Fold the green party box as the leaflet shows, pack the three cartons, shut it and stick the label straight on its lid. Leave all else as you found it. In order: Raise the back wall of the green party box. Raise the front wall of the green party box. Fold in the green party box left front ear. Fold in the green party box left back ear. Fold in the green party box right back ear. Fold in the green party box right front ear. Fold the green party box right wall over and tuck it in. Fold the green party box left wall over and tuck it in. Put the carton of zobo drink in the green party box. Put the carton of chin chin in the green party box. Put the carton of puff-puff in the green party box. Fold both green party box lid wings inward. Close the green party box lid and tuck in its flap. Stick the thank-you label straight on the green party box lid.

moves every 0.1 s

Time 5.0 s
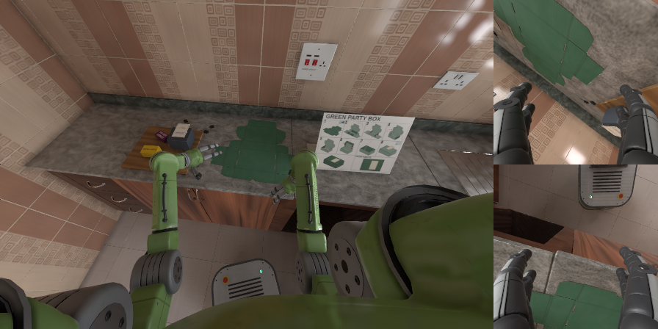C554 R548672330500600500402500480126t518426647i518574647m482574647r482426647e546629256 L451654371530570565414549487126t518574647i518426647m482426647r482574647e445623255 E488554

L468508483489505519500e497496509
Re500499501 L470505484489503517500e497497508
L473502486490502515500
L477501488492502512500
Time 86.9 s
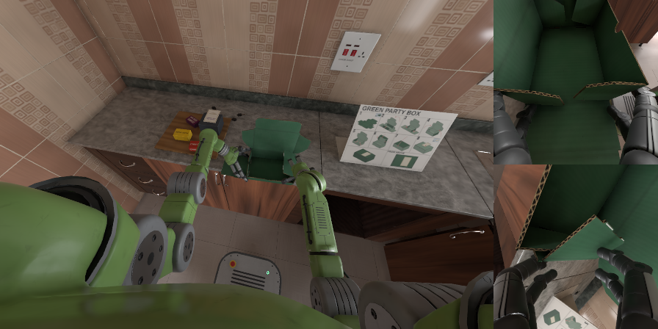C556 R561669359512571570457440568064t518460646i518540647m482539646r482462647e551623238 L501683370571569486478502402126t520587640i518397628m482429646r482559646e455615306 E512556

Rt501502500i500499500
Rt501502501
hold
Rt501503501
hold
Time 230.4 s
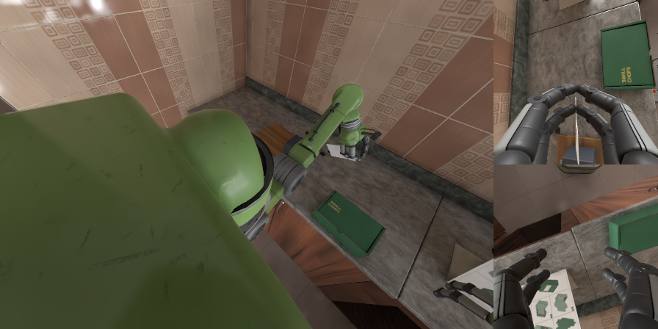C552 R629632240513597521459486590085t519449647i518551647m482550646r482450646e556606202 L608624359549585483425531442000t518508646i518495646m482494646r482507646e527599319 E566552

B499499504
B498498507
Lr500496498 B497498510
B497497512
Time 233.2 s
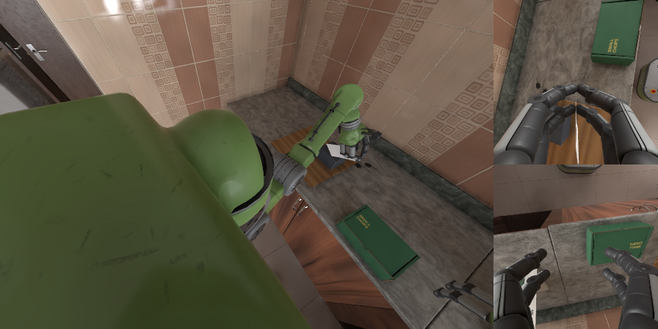C552 R629632240513597521459486590085t519449647i518551647m482550646r482450646e556606202 L608624359549585483425531442000t518508646i518495646m482494646r482507646e527599319 E566552

B496496515
B497496513
B498497510
B498498508
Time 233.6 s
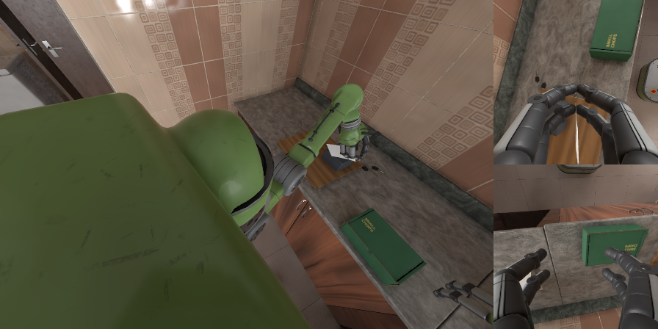C552 R629632240514597521459486590085t519449647i518551647m482550646r482450646e557606202 L608624359549585483425531442000t518508646i518495646m482494646r482507646e527599319 E566552

hold
B499500502
hold
hold
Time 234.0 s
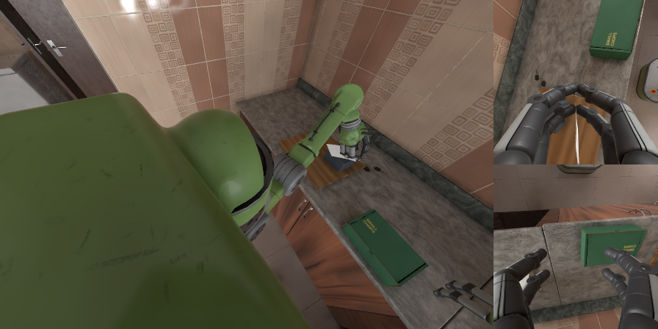C552 R629632240513597521459486590085t519449647i518551647m482550646r482450646e556606202 L608624359549585483425531442000t518508646i518495646m482494646r482507646e527599318 E566552

hold
hold
E494500
E475500
E444500
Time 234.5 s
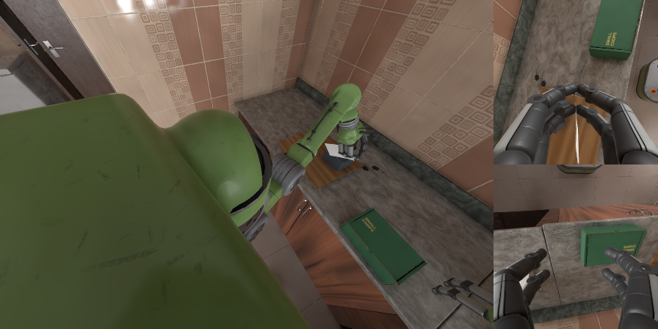C552 R629632243513597521457486589085t519449647i518551647m482550646r482450646e557606203 L605624361549585484426531440000t518508646i518495646m482494646r482507646e525599319 E565552

E410500
E379500
E358500
E349500
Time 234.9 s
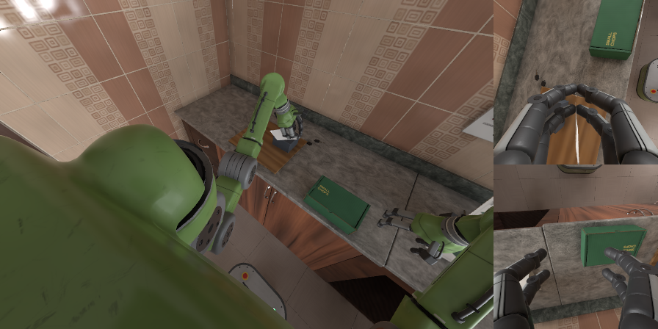C552 R612632296503597525423486563085t519449647i518551647m482550646r482450646e564606229 L542624393552585506458531415000t518508646i518495646m482494646r482507646e486599321 E540552

E352500
E368500
E395500
E432500
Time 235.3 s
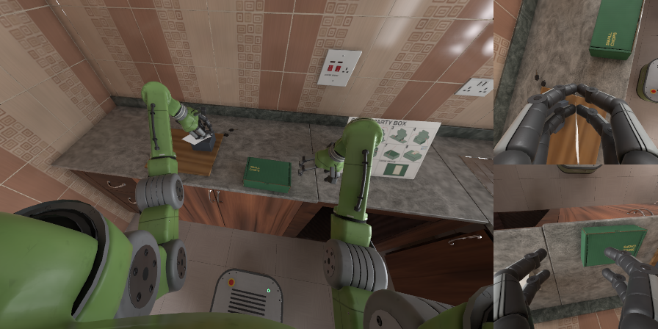C552 R560632347489597522402486511085t519449647i518551647m482550646r482450646e555606264 L448624390540585533511531406000t518508646i518495646m482494646r482507646e440599300 E507552

hold
hold
hold
hold
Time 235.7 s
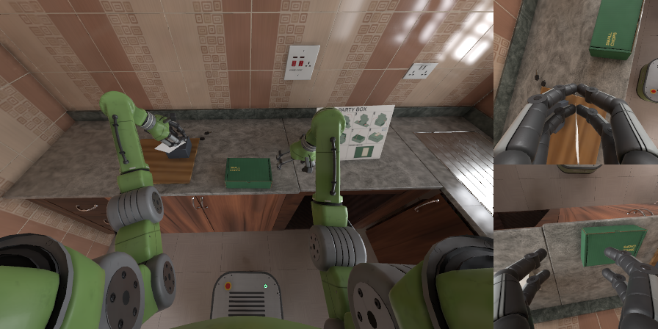C552 R545632353486597521401486499085t519449647i518551647m482550646r482450646e551606271 L429624382536585538523531408000t518508646i518495646m482494646r482507646e432599292 E500552

hold
hold
R495504508499500504500t500501500i500499500m500499500r500502500 L523505493507508495500
R489508517497499508500t500507500i500493500m500493500r500508500e502503522 L545511486513516490500e506513489
R487510522497498510500t500512500i500488500m500488500r500513500 L557516483517520487500
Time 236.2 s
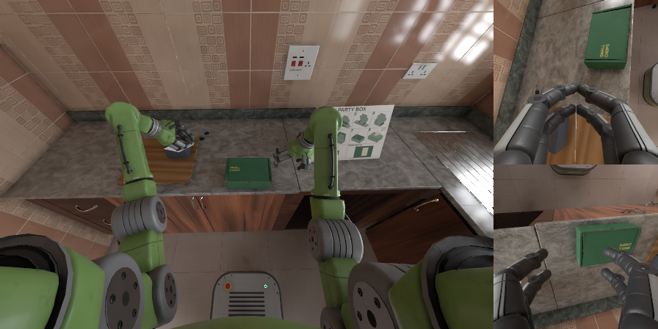C552 R542634358480596518402480499078t519453647i518548647m482547646r482454646e551606275 L440626379548578541512540409000t518508646i518495646m482494646r482507646e435603287 E500552

R487510523497499511500i500488500m500488500r500512500 L558515483518521487500i500503498
R486510522497499511500t500507500i500495500m500495500r500505500 L559516483518521486500
R486509522497499511500i500495500m500495500r500504500 L558515484517522486500
R485510522498499511500t500503500i500494500m500494500r500506500 L557516484517521486500
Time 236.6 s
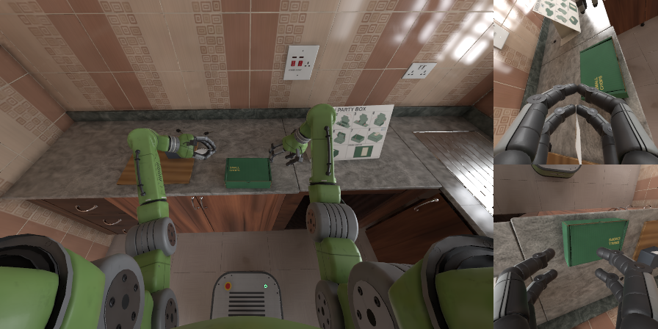C552 R536638367465593512406465498060t519462647i518538647m482538646r482463646e552605285 L464632373572557540496560420000t518508646i518495646m482494646r482507646e440614277 E500552

R485510523498499511500t500511498i500481497m500481497r500519497 L557516484517521486500
R485511522498498511500t500502500i500498500m500498500r500502500 L558516484517522486500
R486510522498499511500t500499500i500503500m500504500r500496500 L558515485518522486500
R486511522497499511500r500490502 L558516485518521486500
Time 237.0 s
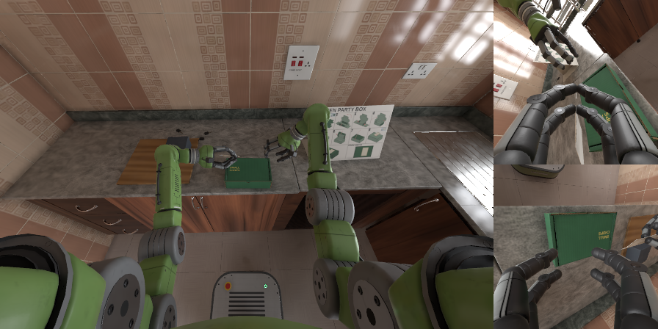C552 R529643376451587507413451499052t518465646i518533646m482533646r482468646e554604295 L488638367591533526488579440000t518508646i518495646m482494646r482507646e445622274 E500552

R486510523497499510500 L556516486517520486500
R486510523498499510500 L547517489513517489500i500504499
R485510522498499511500 L534518494508513491500
R485510522498499511500 L519521499502507495500
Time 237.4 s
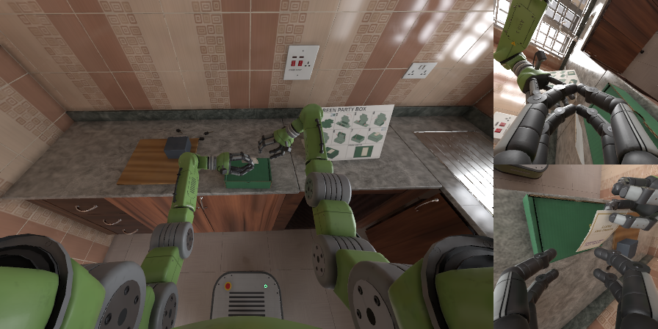C552 R523648386439579502421439499055t518464646i518536646m482536646r482464647e554601306 L505645363598517509489589455000t518508646i518495646m482494646r482507646e448626279 E500552

R486509520498500510500 L508522503498503498500
R491505512499500506500 L502515503497500500500m500504498
Re500496507 Le500506504
hold
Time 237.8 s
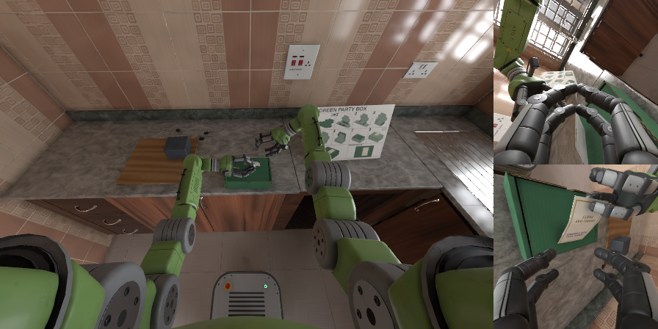C552 R520649390433575500425433500055t518464646i518536646m482536646r482464647e555597312 L506650364598516508489587453000t518508646i518495646m482494646r482507646e449626282 E500552

L500499497500500500500
hold
R500500499
hold
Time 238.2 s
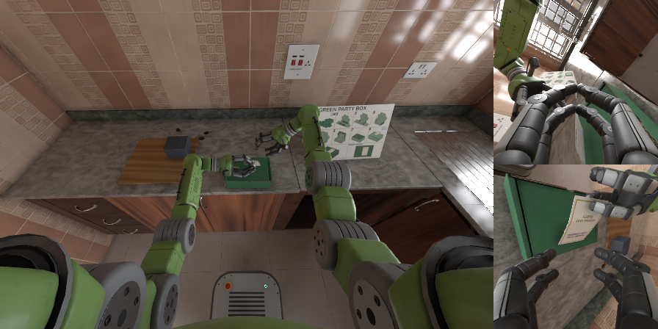C552 R520649390433575500425433500055t518464646i518536646m482536646r482464647e555597313 L506649364598516508489587453000t518508646i518495646m482494646r482507646e449627283 E500552

hold
hold
hold
R488504498 L501505501496500500500
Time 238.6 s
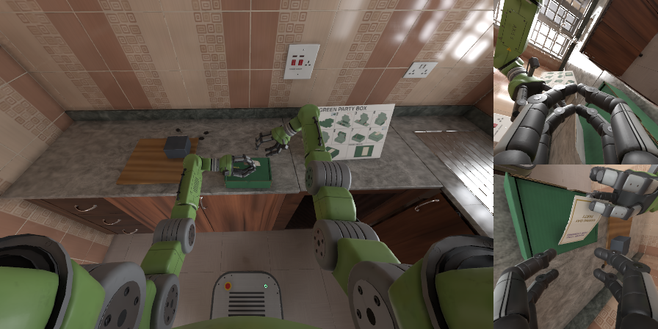C552 R520649390433575500425433500055t518464646i518536646m482536646r482464647e555597313 L506650364598516508489587452000t518508646i518495646m482494646r482507646e449627283 E500552

R476509497 L501511503492500499500
R468512497 L501513503488500499500
R468512498 L500512501486500499500
R469511498 L500509499487500499500
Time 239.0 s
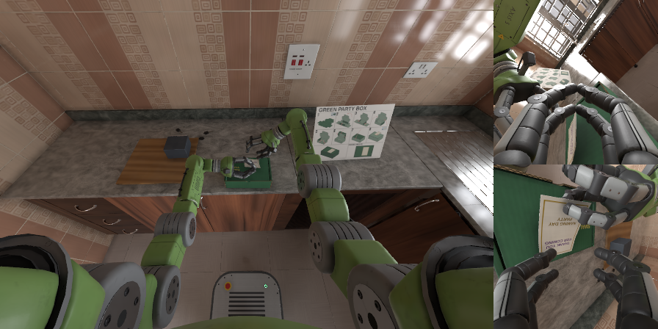C552 R507654390433575500425433500055t518464646i518536646m482536646r482464647e550600312 L507655366599516505490578438000t518508646i518495646m482494646r482507646e449626287 E500552

R472510497 L500507498490500500500
R483505497 L500503498495500500500
R493501497
hold
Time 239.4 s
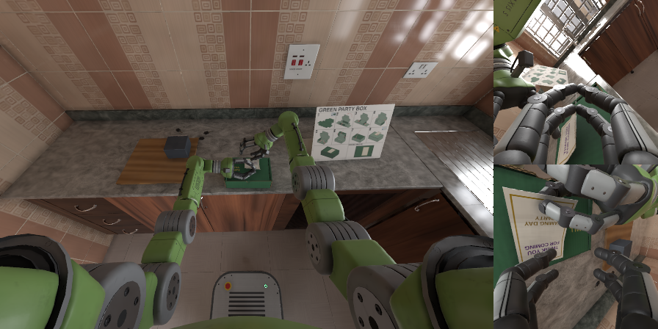C552 R501656390433575500425433500055t518464646i518536646m482536646r482464647e546601312 L507656365599516504491573433000t518508646i518495646m482494646r482507646e449625288 E500552

hold
R501499499 L500500499
hold
R500501498 L501500498500498500500
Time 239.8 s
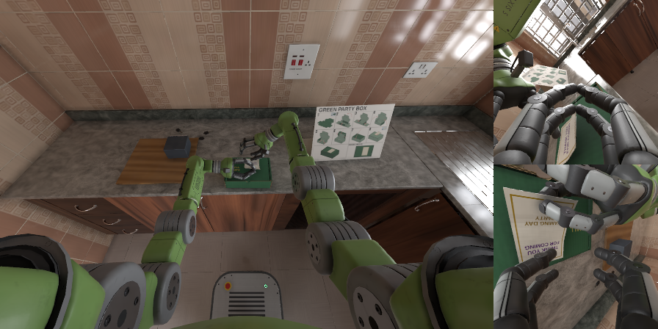C552 R501656390433575500425433500055t518464646i518536646m482536646r482464647e546601312 L507657365599516504491573433000t518508646i518495646m482494646r482507646e449625288 E500552

R500505497 L502499497500496500500
R500508497 L503499496500495500500
R501509497
R501508497
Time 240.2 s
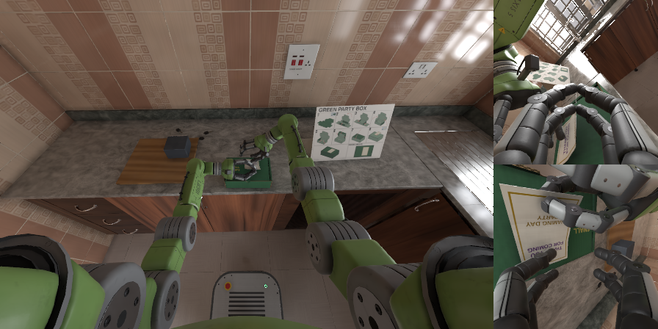C552 R501660389433575500425433500055t518464646i518536646m482536646r482464647e546602312 L508657365598516509494573432000t518508646i518495646m482494646r482507646e449627284 E500552

R500508498
R500508499
R500508499
R500507498
